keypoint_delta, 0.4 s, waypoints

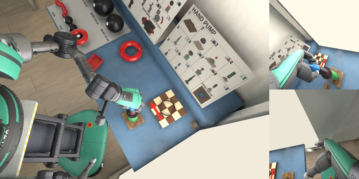R -165 818 -111, 57 65 50, 13 53 -84, 96, tips 15 -12 123, 21 106 124, 4 106 125, -13 107 122, -28 104 102. L -10 707 147, 2 100 -1, -100 3 9, 19, tips 14 -27 124, 24 -58 125, 6 -63 125, -10 -43 56, -22 -41 51. Camera 1759, 0 95 31, 100 0 0

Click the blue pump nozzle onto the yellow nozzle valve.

R501500500t500500500 L500512501513500498483502501t503469489i497514494m499515494r500500500l500500500
